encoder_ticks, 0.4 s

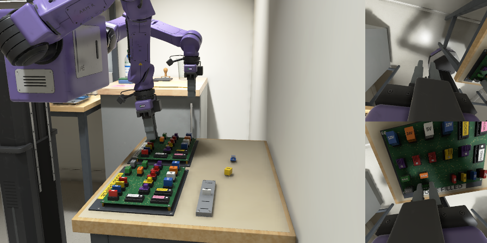R joints 125 -12 53 117 -66 -51 128, 306 50 41, 15 -3 -99, 0 -100 3, 18. L joints 165 75 7 123 71 89 -171, 402 364 128, 1 0 -100, 0 -100 0, 19. Torso joints 738. Base. Camera 560 -996 357, -14 96 -24, 99 14 -1
3468,1915,2655,3375,1298,1463,3507,18,3922,2903,2125,3448,2855,3059,98,19,738,0,0,2048

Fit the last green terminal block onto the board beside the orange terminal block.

3450,1897,2634,3360,1275,1485,3511,0,3907,2898,2137,3440,2862,3055,96,19,737,0,0,2048
